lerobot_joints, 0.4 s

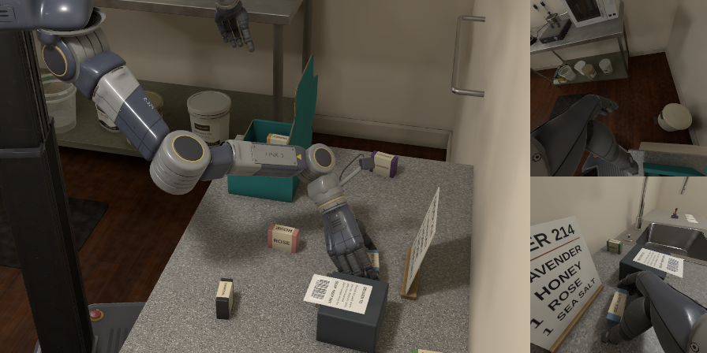R joints 38 61 -92 53 15 -72 148, 652 -399 37, 56 -8 -83, -14 -99 0, 83, tips 15 -2 125, 21 95 126, 4 96 125, -12 96 122, -27 94 107. L joints 49 87 -83 118 71 -115 168, 420 234 240, 31 -21 -93, 13 -95 27, 96, tips 15 12 123, 21 -106 124, 4 -106 125, -13 -107 122, -28 -104 102. Torso joints 727. Base. Camera 377 -1511 1031, 4 82 -57, 100 -5 0
{"right_j1.pos": 37.5, "right_j2.pos": 60.6, "right_j3.pos": -92.2, "right_j4.pos": 53.4, "right_j5.pos": 15.1, "right_j6.pos": -71.7, "right_j7.pos": 147.6, "right_grip.pos": 86, "right_thumb_x.pos": 15.2, "right_thumb_y.pos": -2.5, "right_thumb_z.pos": 124.6, "right_index_x.pos": 21.3, "right_index_y.pos": 95.5, "right_index_z.pos": 125.6, "right_middle_x.pos": 4.0, "right_middle_y.pos": 95.7, "right_middle_z.pos": 125.3, "right_ring_x.pos": -12.4, "right_ring_y.pos": 96.1, "right_ring_z.pos": 121.8, "right_little_x.pos": -27.2, "right_little_y.pos": 94.2, "right_little_z.pos": 107.3, "left_j1.pos": 49.3, "left_j2.pos": 87.0, "left_j3.pos": -83.0, "left_j4.pos": 117.5, "left_j5.pos": 70.5, "left_j6.pos": -115.3, "left_j7.pos": 167.7, "left_grip.pos": 100, "left_thumb_x.pos": 15.0, "left_thumb_y.pos": 12.0, "left_thumb_z.pos": 123.1, "left_index_x.pos": 21.1, "left_index_y.pos": -105.6, "left_index_z.pos": 124.2, "left_middle_x.pos": 4.0, "left_middle_y.pos": -106.2, "left_middle_z.pos": 125.3, "left_ring_x.pos": -12.6, "left_ring_y.pos": -106.9, "left_ring_z.pos": 121.5, "left_little_x.pos": -28.2, "left_little_y.pos": -104.4, "left_little_z.pos": 102.2, "t1.pos": 726.7, "forward.pos": 0.0, "left.pos": 0.0, "turn_left.pos": 0.0}

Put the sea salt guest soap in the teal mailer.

{"right_j1.pos": 37.9, "right_j2.pos": 60.6, "right_j3.pos": -92.2, "right_j4.pos": 53.9, "right_j5.pos": 15.1, "right_j6.pos": -71.9, "right_j7.pos": 147.5, "right_grip.pos": 86, "right_thumb_x.pos": 15.3, "right_thumb_y.pos": -2.4, "right_thumb_z.pos": 124.7, "right_index_x.pos": 21.3, "right_index_y.pos": 95.6, "right_index_z.pos": 125.5, "right_middle_x.pos": 4.0, "right_middle_y.pos": 95.9, "right_middle_z.pos": 125.3, "right_ring_x.pos": -12.4, "right_ring_y.pos": 96.3, "right_ring_z.pos": 121.8, "right_little_x.pos": -27.9, "right_little_y.pos": 97.4, "right_little_z.pos": 105.7, "left_j1.pos": 49.3, "left_j2.pos": 87.0, "left_j3.pos": -83.0, "left_j4.pos": 117.5, "left_j5.pos": 70.5, "left_j6.pos": -115.3, "left_j7.pos": 167.7, "left_grip.pos": 100, "left_thumb_x.pos": 15.0, "left_thumb_y.pos": 12.0, "left_thumb_z.pos": 123.1, "left_index_x.pos": 21.1, "left_index_y.pos": -105.6, "left_index_z.pos": 124.2, "left_middle_x.pos": 4.0, "left_middle_y.pos": -106.2, "left_middle_z.pos": 125.3, "left_ring_x.pos": -12.6, "left_ring_y.pos": -106.9, "left_ring_z.pos": 121.5, "left_little_x.pos": -28.2, "left_little_y.pos": -104.4, "left_little_z.pos": 102.2, "t1.pos": 726.7, "forward.pos": 0.0, "left.pos": 0.0, "turn_left.pos": 0.0}
